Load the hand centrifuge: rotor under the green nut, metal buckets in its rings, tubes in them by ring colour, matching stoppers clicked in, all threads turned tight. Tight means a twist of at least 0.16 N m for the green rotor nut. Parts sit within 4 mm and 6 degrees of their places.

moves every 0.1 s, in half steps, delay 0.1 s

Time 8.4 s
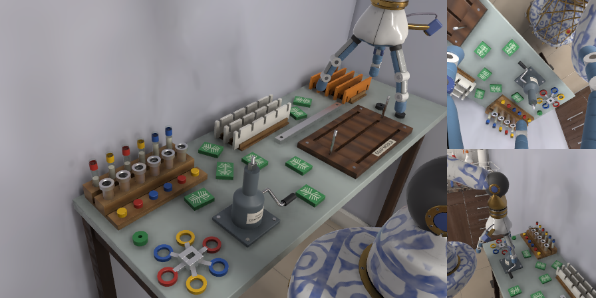C536 R573584416499600500452499412142t500418647i571541647m429541647e598504341

hold
B501504494
B505513480
B511524462
B515533447
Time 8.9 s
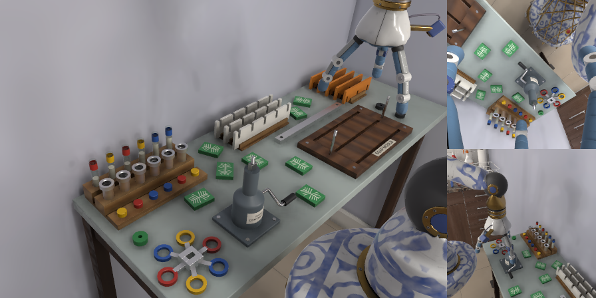C536 R574584415499600499449499414142t500418647i571541647m429541647e596504339

B517539439
B517539438
B516535445
B512526460
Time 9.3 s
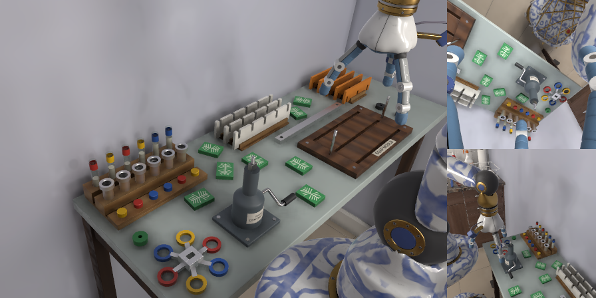C536 R573584407499600500435499424142t500418647i571541647m429541647e583504330

B506514478
hold
hold
hold
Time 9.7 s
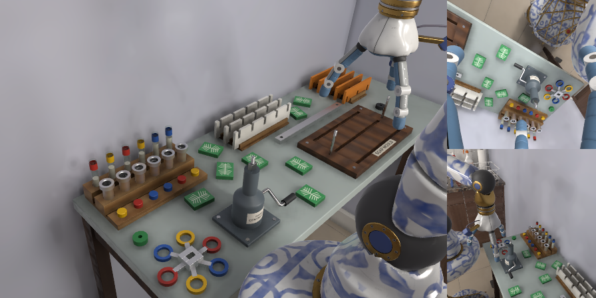C536 R573584405499600500431499428142t500418647i571541647m429541647e576504326

hold
hold
hold
hold
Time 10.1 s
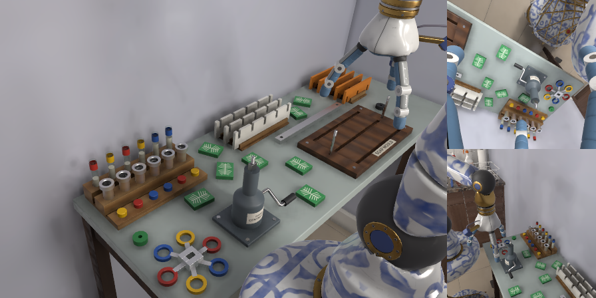C536 R573584406499600500431499428142t500418647i571541647m429541647e577504326

R485508494500502500500t500503500i497499500m503499500
R468520488500506500500t500509500i493496500m507496500
R449532481500510500500t500512500i490494500m510494500
R436540476500512500500t500510500i491494500m509494500
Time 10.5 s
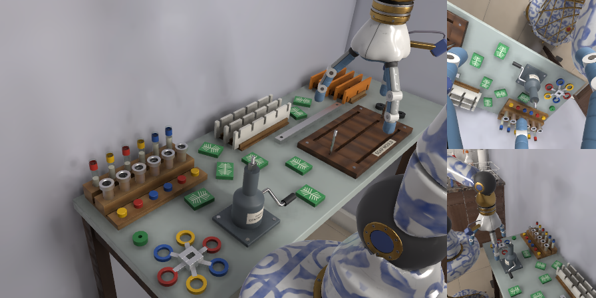C536 R569587404500600500429499430136t500424647i566538647m434538647e577504326

R424546474500514500500t500508500i491495500m509495500
R417550471500516500500t500506500i491495500m509495500
R416552469501518503500t500505500i491495500m509495500
R416552469501516503500t500505500i491495500m509495500
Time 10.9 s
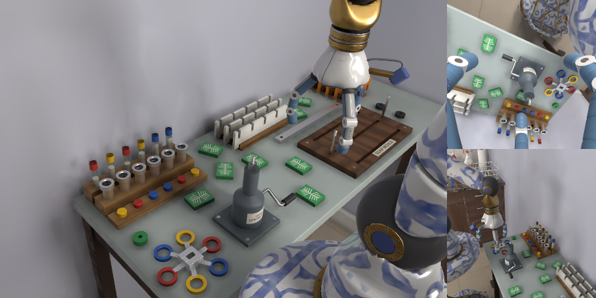C536 R553597398501600500421500438111t500435647i554531647m446531647e576504326

R416552469499516502500t500507500i491495500m509495500
R415554471499516502500t500508500i491494500m509494500
R416554469499516502500t500508500i490494500m510494500
R416552469499516502500t500508500i490494500m510494500
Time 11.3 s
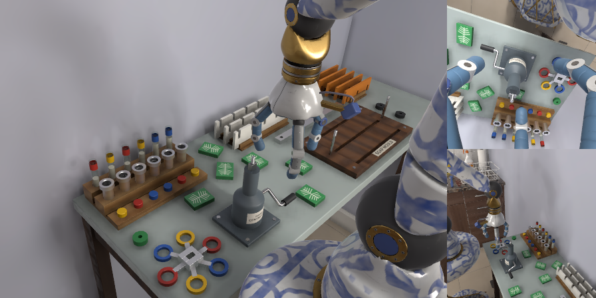C536 R535609391501600500414500448089t500443647i544525647m456525647e570503330

R415552471501516503500t500508500i490494500m510494500
R413552470501516503500t500508500i495498500m505498500
R413552470499518502500t500510500i495497500m505497500
R415554471499518502500t500512500
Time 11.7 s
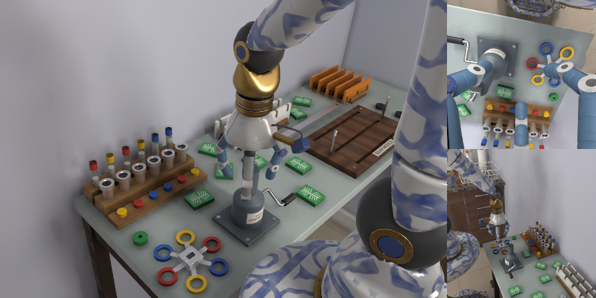C536 R517620384501600500409501459068t500453647i534520647m466520647e559503338

R419558472501516503500t500505499i491495498m509495498
R423564471501514503500t500520494i473485489m527485489
R434574477499512502500t500504499i496498499m504498499
R447582482499510502500t500500501i507504502m493504502
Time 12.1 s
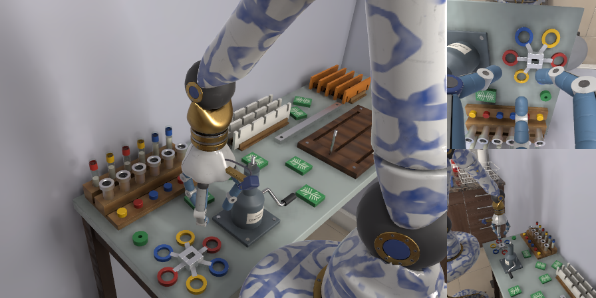C536 R501633378501600500405501470033t500469644i518511643m482511643e543506345

R464582489
R479576494501504503500
R492558499
R498538499499500502500
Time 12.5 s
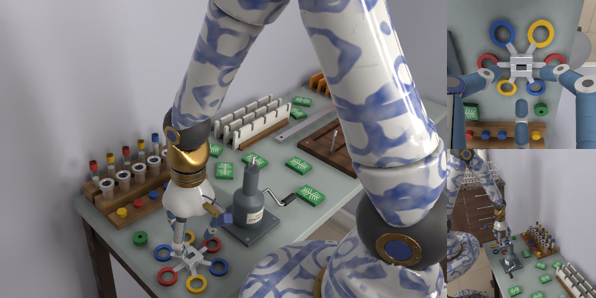C536 R494650376501600500403501474054t500465647i530518647m470518647e526514353

R500518500
R500506500
hold
hold
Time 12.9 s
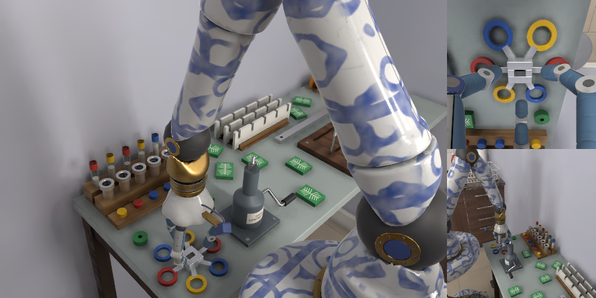C536 R494653376500600500404500474055t500465647i531518647m469518647e522517355

hold
R502504501
R502508501
R504510501
R504510500
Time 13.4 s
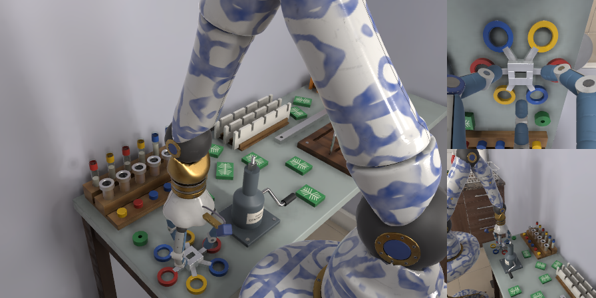C536 R494654376500600500403500474055t500465647i531518647m469518647e522517356

R503510499
R501510498
R500510500
R502510501
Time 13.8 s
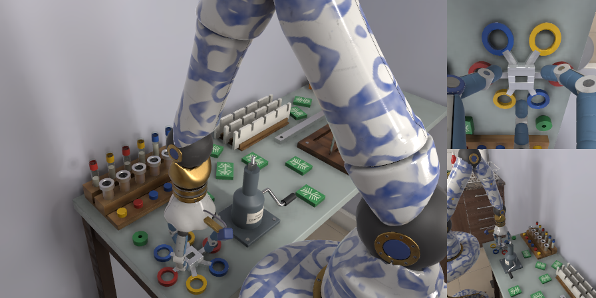C536 R495657376500600500403500474055t500465647i531518647m469518647e521519357

R502510501
R501510498
R500510500
R500510500
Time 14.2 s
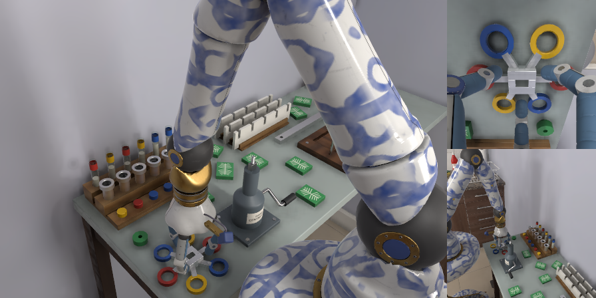C536 R495659376500600500403500474055t500465647i531518647m469518647e519520358

R500510500
R500510500
hold
R500502500
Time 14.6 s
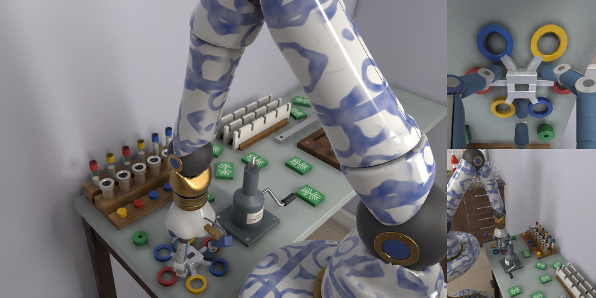C536 R495661376500600500403500474055t500465647i531518647m469518647e518522359

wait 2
Rt500505500i496497500m504497500
hold
Rt500505500i496497500m504497500
Rt500505500i495498500m505498500
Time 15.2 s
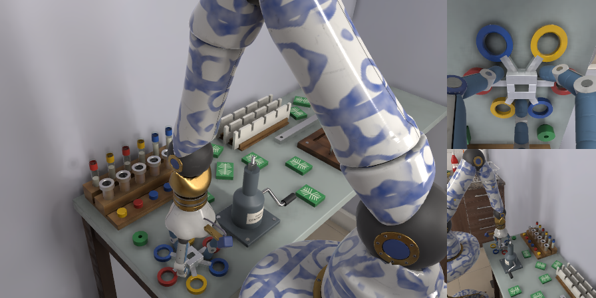C536 R495661376500600500403500474049t500468647i528516647m472516647e517522360

Rt500505500i495498500m505498500
Rt500505500i495498500m505498500
Rt500499500i500499500m504497500
Rt500499500m504497500
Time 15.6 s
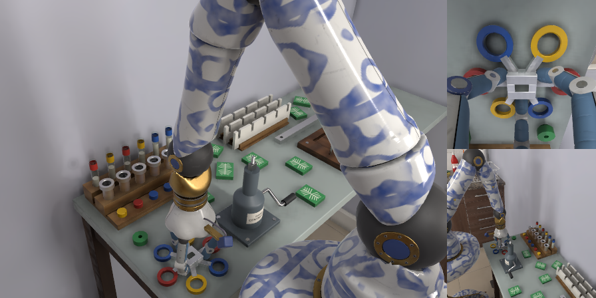C536 R495661376500600500403500474040t500472647i524515647m477514647e517522360

Rt500502499i498498499m501499499
Rt500514496i485491494m512493495
Rt500522491i475486487m521488488
Rt500521491i475485486m523487487
R500488500m521488488
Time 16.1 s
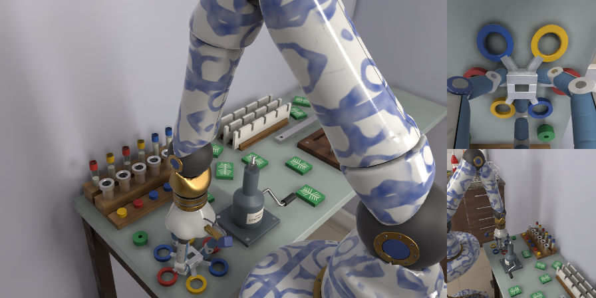C536 R495661376500600500403500474035t500474647i523515647m480511646e517522360

R500472500i477483487
R500448500
R500426500i478483487
R502408501t500522490i475481485m523487486
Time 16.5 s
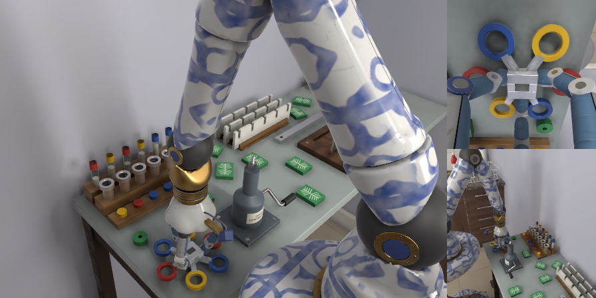C536 R495656376500600500403500474034t500475646i522515646m481511646e521518357

R501398503500502500500t500524488i472479482m526485483
R506396507t500527486i469478479m529484481
R514396514500500500500m528484481
R525402524
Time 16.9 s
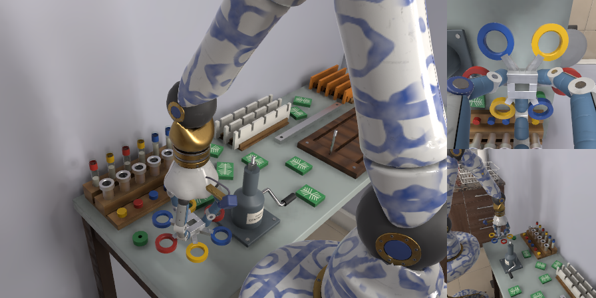C536 R496635376500600500403500475033t500475646i522514646m482511645e537508347

R537410537i469478479
R546420549
R556432557
R564442564
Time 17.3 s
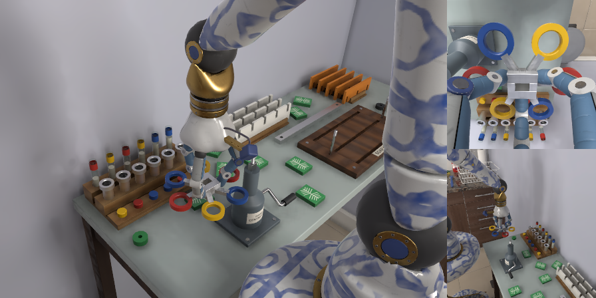C536 R503616383499600500403499474033t500475646i522514646m482511645e552504341

R569450568
R565458565501498498500
R559464558
R547472545i469477478m527485482
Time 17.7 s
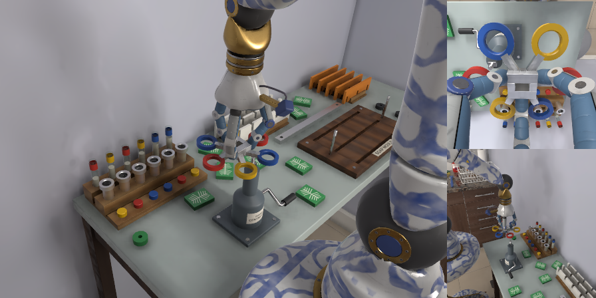C536 R516605397499600500404499473033t500475646i522514646m482511645e559503339

R531480531
R516488519
R509494510
R504498506
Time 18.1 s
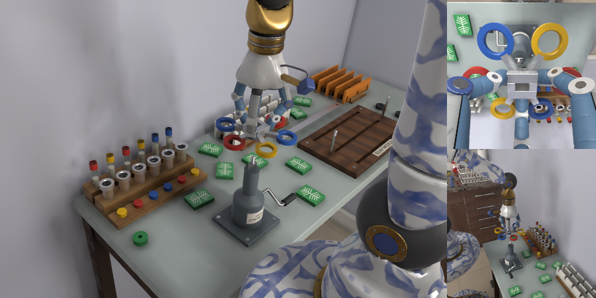C536 R523600404499600500404499473033t500475646i523514646m482511645e560503340

R501498503i470476478
hold
hold
R499518502499500497500
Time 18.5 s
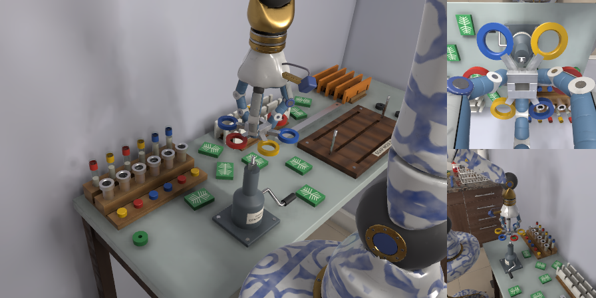C536 R524600404500600500404500473033t500475646i523514646m483511645e559503340

R499538504497500497500
R497556503497500497500
R497560503497498497500
R497554501
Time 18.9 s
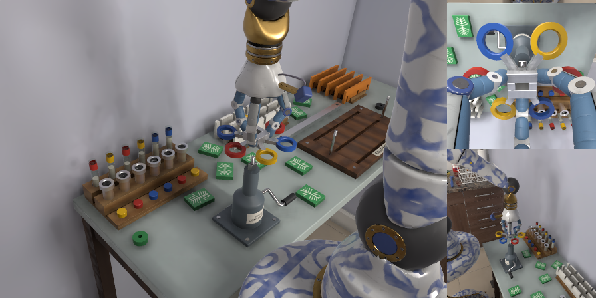C536 R523609405502600498404501473033t500475646i523514646m483511645e553504346

R500542500499500497500i470477479m526485483
R501530498
R500522500
R500512500
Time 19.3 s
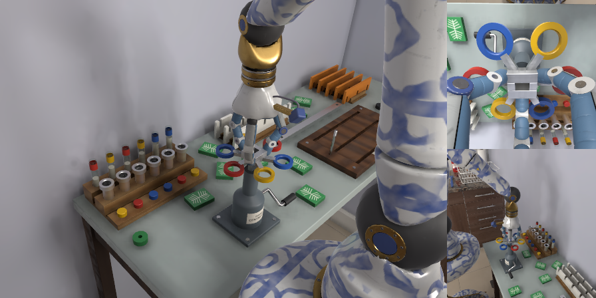C536 R523617405504600497404503473033t500475646i523514646m483511645e550505349

Rm525485484
hold
R500500500
hold
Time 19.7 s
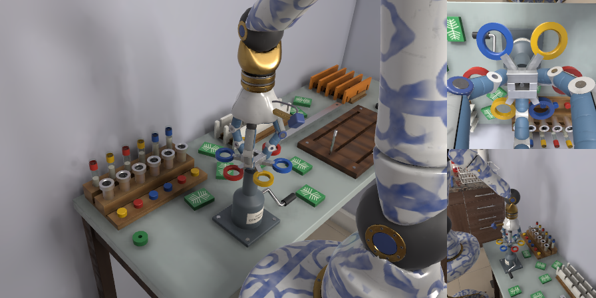C536 R523619405503600497404503473033t500475646i523514646m483511645e549506350

R500504500
R500506500
R500508500
R500510500
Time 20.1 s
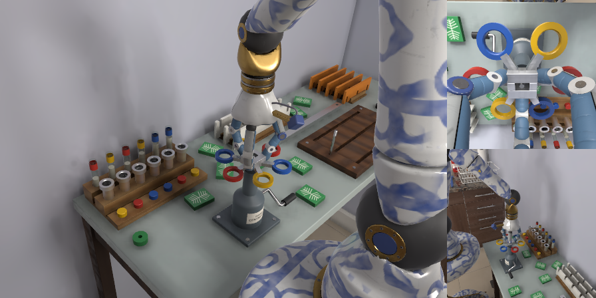C536 R523620405503600497404503473033t500475646i523514646m483511645e549506350

R500510500t501527486m524485485
R500508500
R500508500
R500508500e489502500
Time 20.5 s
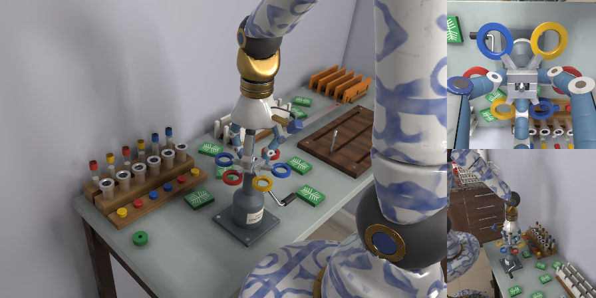C536 R523622405503600497404503473033t500475646i523514646m482511645e548506351

R500510500
R500508500
R500506500
R500498500t501527486i470476479m523486486
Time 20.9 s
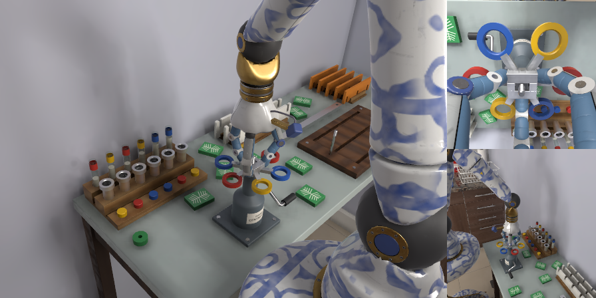C536 R523624405503600497404502473033t500475646i523514646m482511645e546507352

hold
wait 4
R500500500t501514494i483487492m512493494
Rt500501500i499500500m501500500
Rt500499500i501500500m499500500
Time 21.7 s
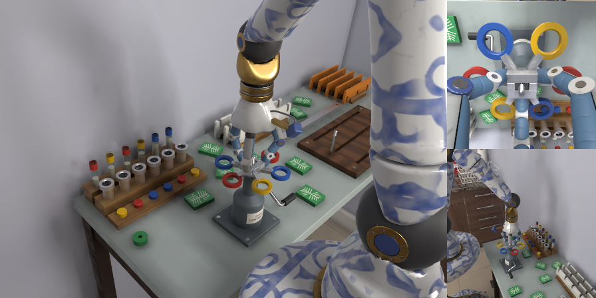C536 R523624405503600497404503473034t500474646i524514647m482511645e546507352

Rt500499500i501501500m499501500
Rt500499500i501500500m499501500
Rt500498500i502501500m498501500
Rt500491499i507504499m489506500
Rt500490500i508504500m490505501
Rt500494500i505502500
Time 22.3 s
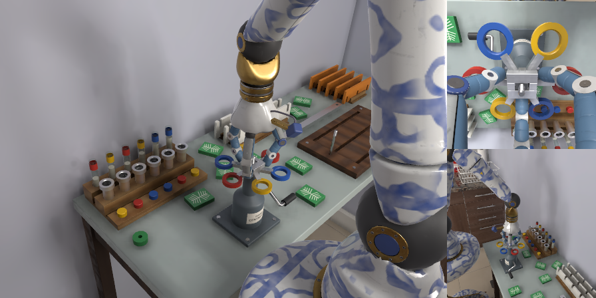C536 R523624405503600497404503473048t500467646i529517646m475515646e546507352

Rt500499500i501500500
R500490500m498501500
R500472500
R500446500
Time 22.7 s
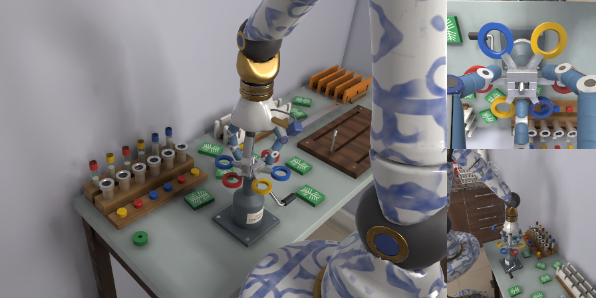C536 R523622405503600497404503473056t500464646i532518646m470518646e547507351

R496424499500498500500
R479422492500492500500
R449438483499482502500
R425476478499474502500
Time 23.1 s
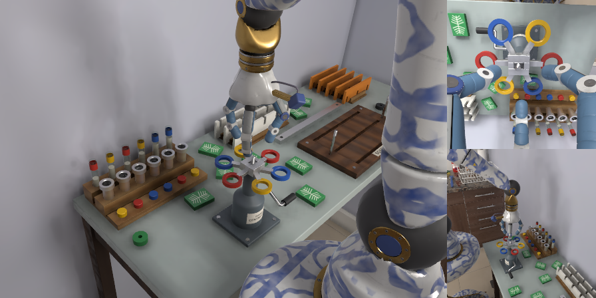C536 R520608404503600498405502469056t500464646i531518646m469518646e553504345

R414520474499470502500
R412552472499470502500
R414562472501470503500
R416564473500472504500
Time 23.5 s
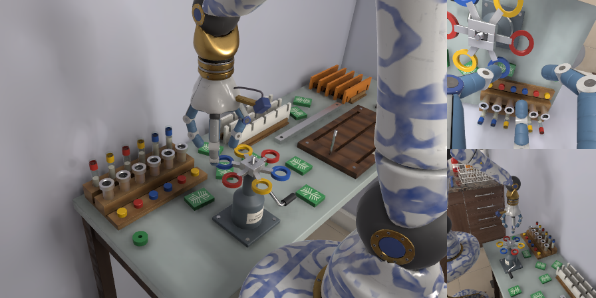C536 R502613398503600498414502449056t500464646i531518646m469518646e547506347

R416566473500472504500
R416566473501470503500
R416566473501470503500
R418570474500472504500
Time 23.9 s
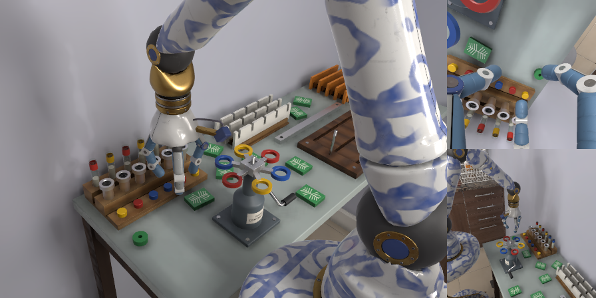C536 R485626392502600499426501432056t500464646i531518646m469518646e533511352

R424574476500474504500
R437578481501478503500
R458580487501486503500
R478572492501492503500
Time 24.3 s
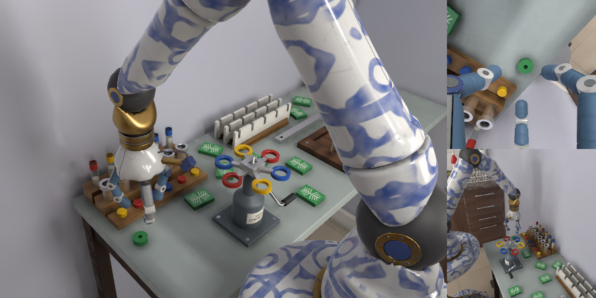C536 R470642388501600500439500421056t500464646i531518646m469518646e519520357

R491554497501496503500
R498532499
hold
hold
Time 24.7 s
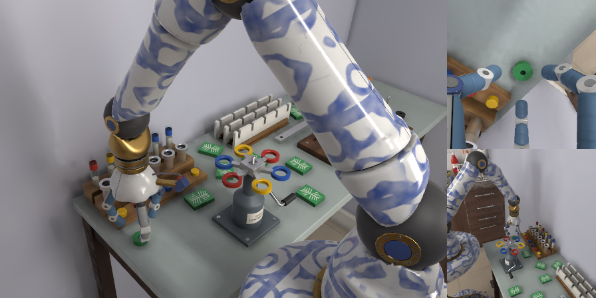C536 R468652387500600500441500419056t500464646i531518646m469518646e512526360

hold
R500500500
Rt500502500i498499500m502499500
R500504500t500504500i496498500m504498500e493502495
R500508500t500504500
